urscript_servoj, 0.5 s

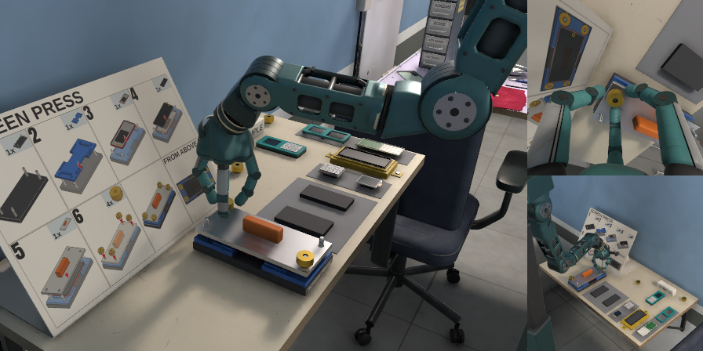R joints 6 10 85 -12 -57 -161, 502 -60 903, 1 0 -100, -93 36 -1, 35, tips 0 -26 152, 22 13 152, -23 13 153. Torso joints 839. Base. Camera 312 689 1392, 14 -86 -49, -98 -18 3
servoj([0.0962, 0.1737, 1.4914, -0.2107, -0.9909, -2.8121])
rq_move(194)
set_thumb([0.000, -0.026, 0.152])
set_index([0.022, 0.013, 0.152])
set_middle([-0.023, 0.013, 0.153])
set_torso([0.839])
set_base([0.000, 0.000, 0.0000])

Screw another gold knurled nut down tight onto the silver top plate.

servoj([0.1010, 0.1698, 1.4959, -0.2029, -0.9873, -2.8197])
rq_move(210)
set_thumb([0.000, -0.022, 0.152])
set_index([0.018, 0.011, 0.152])
set_middle([-0.018, 0.010, 0.153])
set_base([0.000, 0.000, -0.0001])
